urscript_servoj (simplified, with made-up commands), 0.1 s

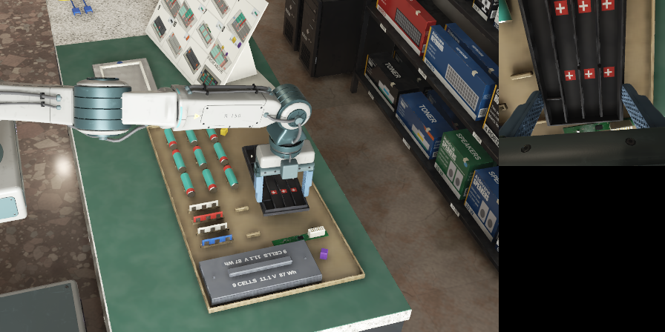R joints -134 -73 -118 56 -60 77 -81, 691 -257 60, 1 0 -100, 100 -10 1, 90. Torso joints 548. Base. Camera 244 -1300 1105, 25 71 -65, 95 -30 4
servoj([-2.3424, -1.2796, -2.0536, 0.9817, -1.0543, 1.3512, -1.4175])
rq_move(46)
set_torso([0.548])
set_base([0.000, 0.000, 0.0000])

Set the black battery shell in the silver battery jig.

servoj([-2.3121, -1.1881, -2.0615, 1.1933, -1.0180, 1.2949, -1.0478])
rq_move(69)
set_base([0.000, 0.000, 0.0001])
